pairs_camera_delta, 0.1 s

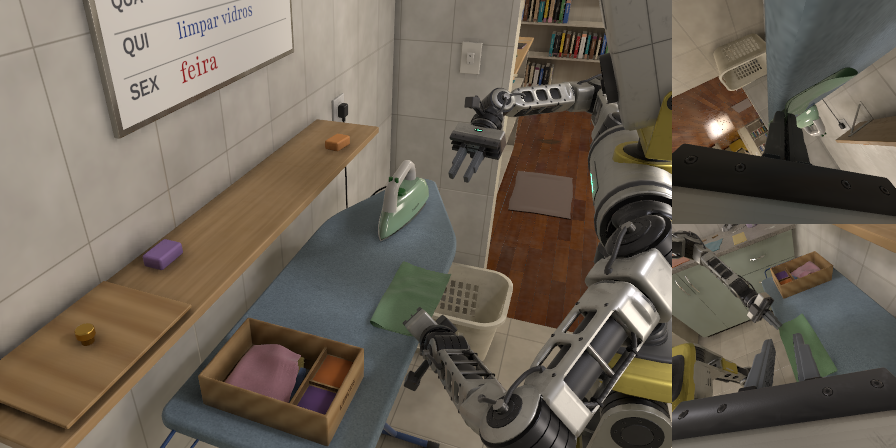R 271 -109 1204, -48 80 -36, -82 -27 50, 24. L 177 211 1136, -6 -4 100, -68 -73 -7, 2. Base. Camera 1653, -2 -87 -50

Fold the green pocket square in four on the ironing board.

L: position x=+0 y=-6 z=-1 rotation rx=-1.7 ry=+0.4 rz=+2.3 grip=+1
